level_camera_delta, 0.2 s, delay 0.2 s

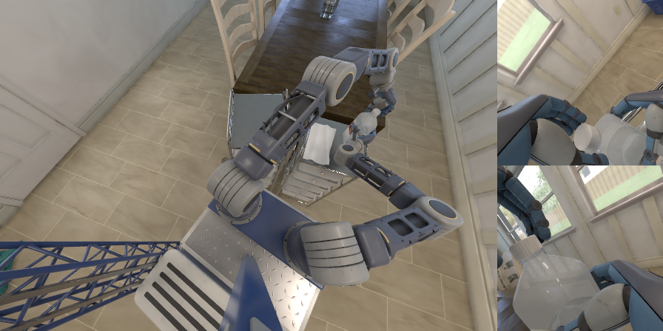R 554 651 498, 20 19 96, 98 0 -21, 73, tips 12 -6 105, 18 82 106, 3 77 105, -10 77 102. L 551 558 511, 0 100 0, -95 0 32, 46, tips 13 -10 105, 18 -68 105, 3 -68 106, -10 -69 102. Camera 1521, 0 91 41, 100 0 0

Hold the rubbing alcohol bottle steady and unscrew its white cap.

R500500500500500500484t500517503i500491502m500494500r500496500 L505500500500500500483t500491500i500509500m500510500r500509500
